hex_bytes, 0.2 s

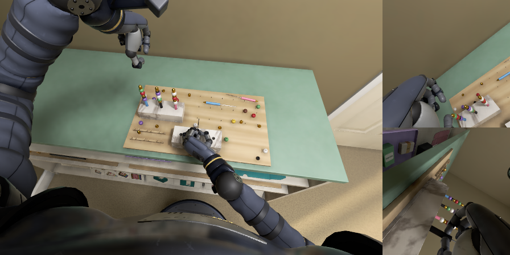R 22 516 295, 13 18 98, -99 -2 13, 0, tips 19 35 106, 19 55 108, 6 45 63, -10 43 56, -22 42 51. L -120 284 364, 0 100 0, -14 0 -99, 12, tips 17 -27 107, 18 -66 107, 6 -43 75, -10 -40 66, -21 -39 60. Base. Head 8 60. Camera 611, 0 86 50, 100 0 0

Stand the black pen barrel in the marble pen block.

8797FF8188048127E6FC58037B581B7FE84881B800800800800800800800800800800800800800800800DEF800800800800800800800800800800800800800800800800800800800800
